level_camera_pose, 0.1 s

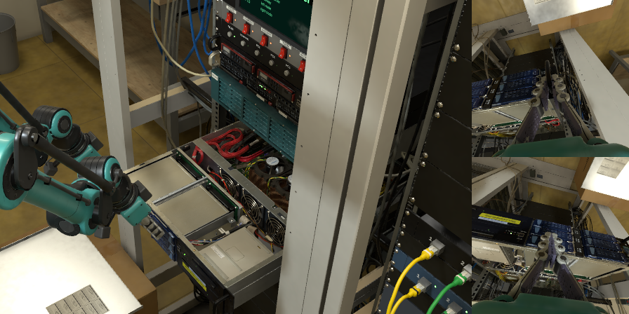R -142 1056 990, 35 90 27, -61 0 79, 0. L -269 1067 1163, 36 89 27, -61 0 79, 7. Camera 1125, 2 64 76, 100 -3 0
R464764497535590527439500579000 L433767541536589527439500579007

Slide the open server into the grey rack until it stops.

R467764499537588528439500579000 L432766541536589528439500579000
